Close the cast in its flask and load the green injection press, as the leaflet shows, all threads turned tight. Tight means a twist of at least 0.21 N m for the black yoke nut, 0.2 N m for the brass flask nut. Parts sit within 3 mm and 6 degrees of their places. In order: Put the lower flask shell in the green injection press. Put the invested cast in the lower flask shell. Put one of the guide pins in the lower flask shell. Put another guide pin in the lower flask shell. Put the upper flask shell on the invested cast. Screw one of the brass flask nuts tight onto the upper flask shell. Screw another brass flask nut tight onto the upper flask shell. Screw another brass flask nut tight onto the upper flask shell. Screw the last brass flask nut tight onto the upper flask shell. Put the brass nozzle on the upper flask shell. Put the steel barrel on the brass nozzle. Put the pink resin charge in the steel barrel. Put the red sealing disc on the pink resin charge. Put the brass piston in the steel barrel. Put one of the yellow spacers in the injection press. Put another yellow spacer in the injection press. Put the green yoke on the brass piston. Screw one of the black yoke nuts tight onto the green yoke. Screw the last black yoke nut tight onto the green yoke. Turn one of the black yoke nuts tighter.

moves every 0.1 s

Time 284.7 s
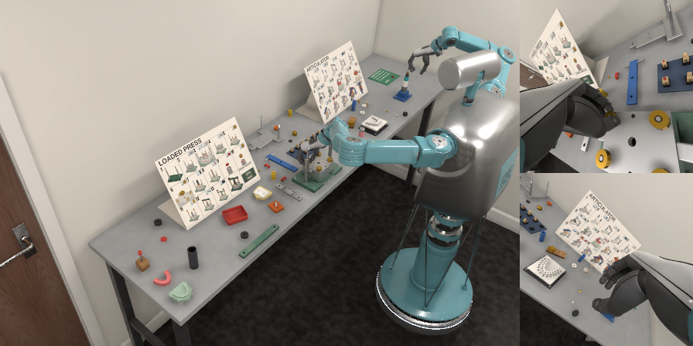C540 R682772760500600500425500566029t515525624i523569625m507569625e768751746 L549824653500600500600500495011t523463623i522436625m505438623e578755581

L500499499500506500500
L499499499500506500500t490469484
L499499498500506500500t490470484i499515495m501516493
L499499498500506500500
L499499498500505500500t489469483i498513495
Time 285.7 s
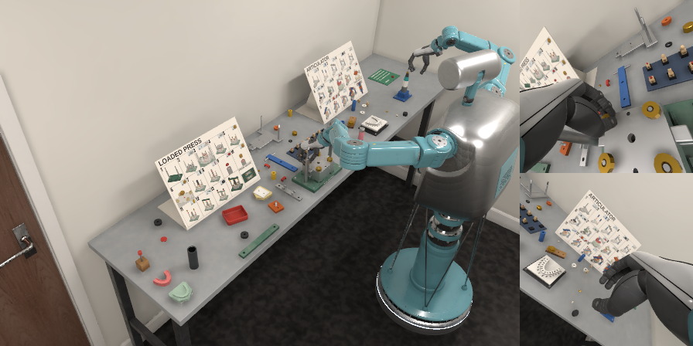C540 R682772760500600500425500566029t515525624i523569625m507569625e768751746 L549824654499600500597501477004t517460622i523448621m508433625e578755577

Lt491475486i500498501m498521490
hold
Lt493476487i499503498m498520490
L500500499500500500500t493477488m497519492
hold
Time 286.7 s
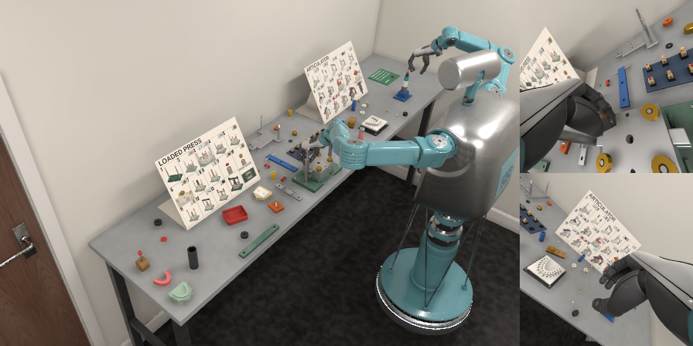C540 R682772760500600500425500566029t515525624i523569625m507569625e768751746 L550824655499600501597501477003t516460623i521452620m507433626e578755578

Lt499502499i501496500m500499499
Lt498502499i501496500m500498499
Lt498502500i501495501m500498500
Lt498503500i500494501m500497500
hold
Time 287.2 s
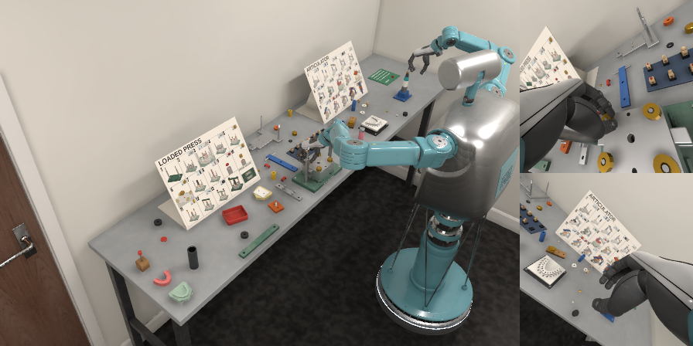C540 R682771760500600500425500566029t515525624i523569625m507569625e768751746 L549824655499600501597501477011t516464623i523446620m507429625e578755578

Lt498502499i500496501m499500500
Lm500502500
L498501497m500504500
L496501493499498499500t500499500i500498501
L494501490499493499500t501499500
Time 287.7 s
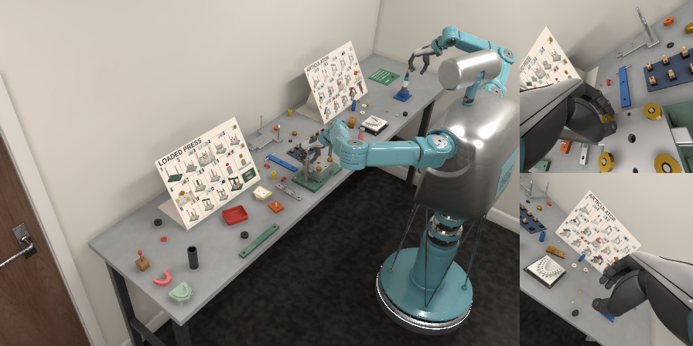C540 R682772760500600500425500566029t515525624i523569625m507569625e768751746 L549823654499600501597501477014t514466622i523444620m507431626e578755577

L494502490499477499500
L494503491499460499500t501498500e497499530
L496504493499452499500t500499500e498499541
L497504493498450500500i499497502m500502499
L499503492498450500500m500503499
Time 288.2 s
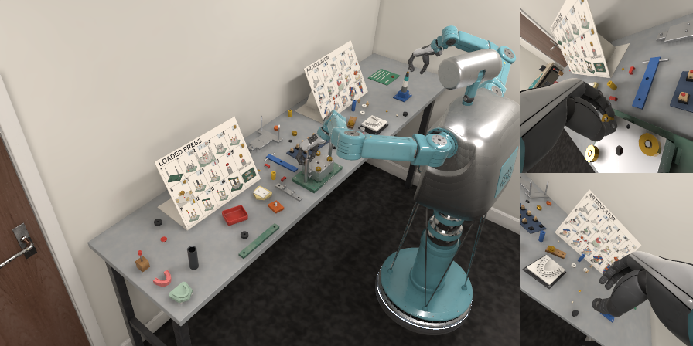C540 R682772761500600500425500566029t515525624i523569625m507569625e768750746 L547823654500600501592500538013t515466622i522446620m507431626e577755592

L501503492498454499500i499496502
L501504490498471499500
L503504490498488499500t500498499m500500501
Li500493503
hold
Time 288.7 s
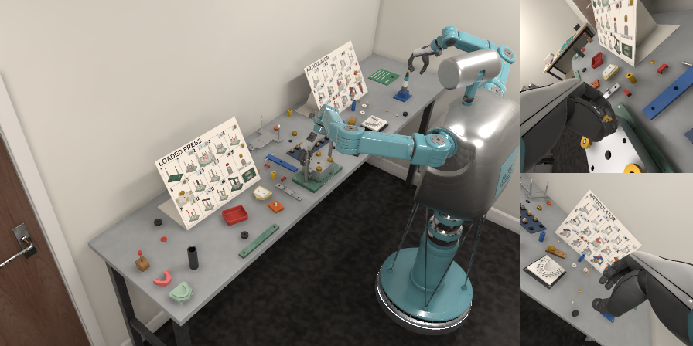C540 R682772760500600500425500566029t515525624i523569625m507569625e768750746 L547823654500600502569499573011t515466622i522448619m507432626e578758602

Lt500498500i500492504
L505506489i500491504m500500499
L508509486496498498500t500498500
L509510485i500490504
L509510485
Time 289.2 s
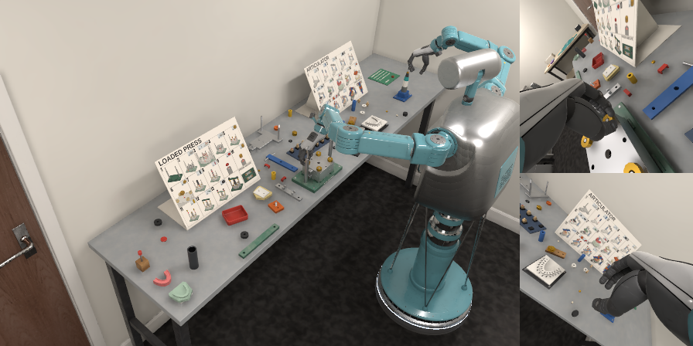C540 R682772761500600500425500566029t515525624i523569625m507569625e768750746 L547822655499600501569500573011t515465622i523447620m507431625e578758602

Li500489504
hold
Li499489504
Lt499499499i499489504
Li499488504m499501500
L508511484i498488504
L510514481496498496500m499502500
L511516478495498495500i498488504m500502500
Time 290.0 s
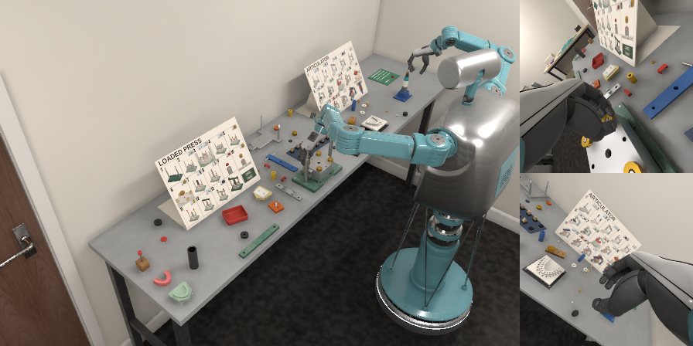C540 R682772761500600499425500566029t515525624i523569625m507569625e768750746 L547822654499600501569500572011t515464621i523446619m506431626e578758602

L511517478i498487505
L501499497501500500500t499498500i498488506m500503500
Li498487506
Lt500498500
Lt500501501i501506498m500500499
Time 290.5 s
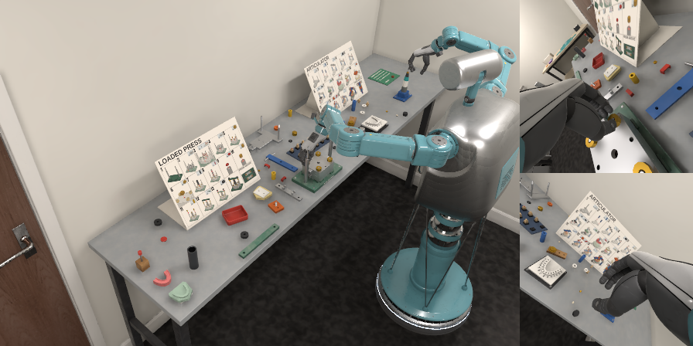C540 R682771759500600500424500565029t515525624i523569625m507569625e768750745 L548822652498600503569499572015t515464622i521434625m506434626e578758600

Lt500501500i501511496
Lt501508502i502506498m500496500
L500500500t501513502i501496501
L500499502t502515503i502491503m500498500
L500498502t501511502
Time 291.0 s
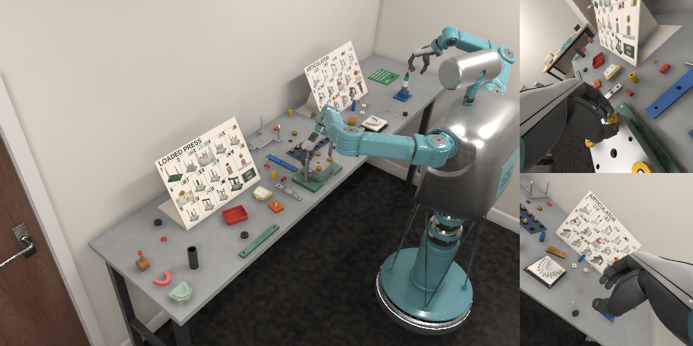C540 R682771760500600500425500566029t515525624i523569625m507569625e768750746 L548822653499600502569499572025t515473623i523437624m506431625e578758601

L500497500t500503501i501495502
Li500497500
Lt500498500i500498500
L500500501
hold
hold
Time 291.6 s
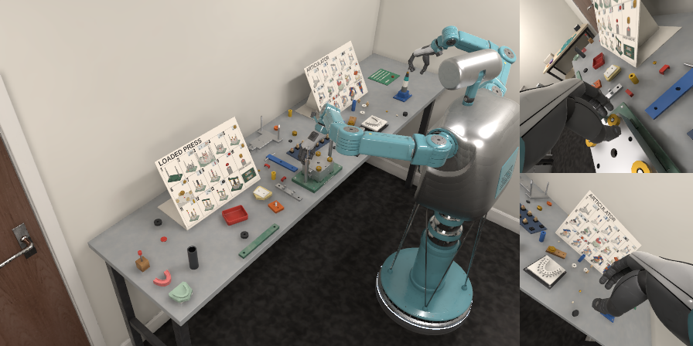C540 R682771760500600500425500566029t515525624i523569625m507569625e768750746 L548821653499600502569499572030t515476624i524431625m506431625e578757601

hold
L500500500499500500500
L500501500497500499500
L500503500
L501505500
L500505500
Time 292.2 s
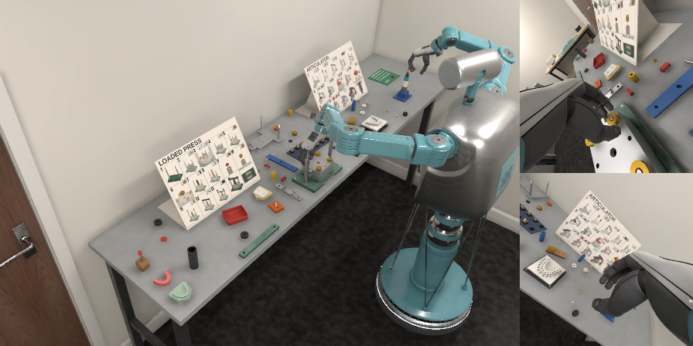C540 R682771760500600500425500566029t515525624i523569625m507569625e768750746 L548822653500600500569500572030t515476624i524431625m506431625e578758602

L500505500
L500504500
L500504500
hold
hold
